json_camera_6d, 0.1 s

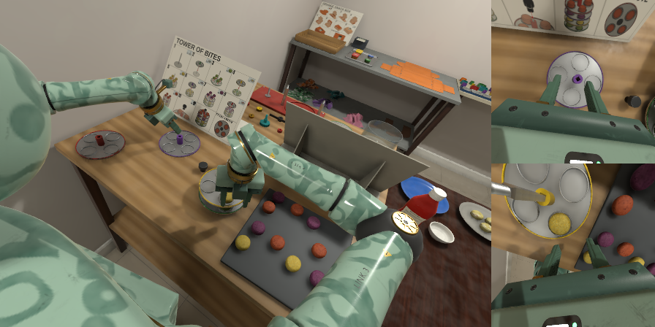R -31 104 617, -16 67 72, 99 9 14, 49. L -261 -133 821, 18 37 91, 74 56 -37, 46. Base. Camera 605, 16 -70 -70
{"right": {"position": [-0.031, 0.104, 0.617], "rotation": [-0.034, -0.737, 0.675, 0.986, 0.086, 0.144], "gripper": 0.049}, "left": {"position": [-0.261, -0.133, 0.821], "rotation": [0.644, -0.745, 0.173, 0.743, 0.556, -0.372], "gripper": 0.046}, "base": [0.000, 0.000, 0.000]}

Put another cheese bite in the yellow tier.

{"right": {"position": [-0.012, 0.144, 0.597], "rotation": [0.090, -0.738, 0.668, 0.984, 0.171, 0.056], "gripper": 0.049}, "left": {"position": [-0.261, -0.133, 0.821], "rotation": [0.644, -0.745, 0.174, 0.743, 0.556, -0.372], "gripper": 0.046}, "base": [0.000, 0.000, 0.000]}
